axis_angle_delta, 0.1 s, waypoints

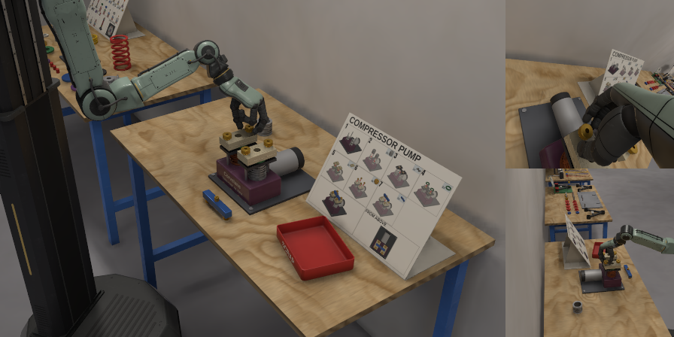R 484 274 191, 0 1 -100, 100 -3 0, 34, tips 19 30 148, 31 82 150, 8 83 150, -14 48 80. Base. Camera 1029 -1315 1103, -27 80 -54, 95 31 -1

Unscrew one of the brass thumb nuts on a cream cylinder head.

position: 0.1 0.1 0.0; rotation: -0.07 -0.03 -1.00 9.1; gripper: 3.4; thumb: -0.1 0.0 0.0; index: 0.0 0.0 0.0; middle: 0.0 0.1 0.0; ring: 0.0 0.0 0.0
base: -0.1 0.0 0.0
